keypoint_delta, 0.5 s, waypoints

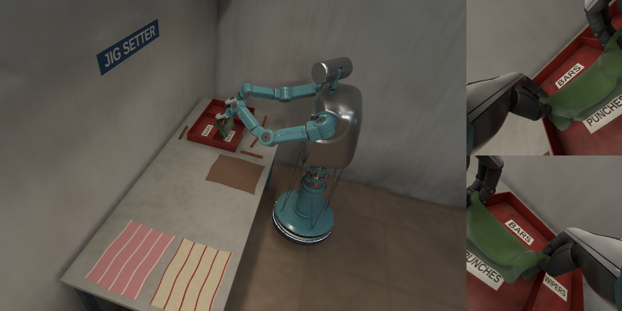R 49 1165 1764, 0 100 0, -95 0 30, 0, tips 13 43 123, 20 55 125, 4 55 125. L -4 1165 1596, 0 100 0, 95 0 -30, 0, tips 15 -43 123, 23 -56 126, 3 -53 124. Base. Camera 1292, 4 66 75, 100 -6 0

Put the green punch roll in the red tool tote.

R494525502500501500500500500t506529485i499478489m501487494 L494525502498501500498501500t505469484i496525488m501509496 B500500500
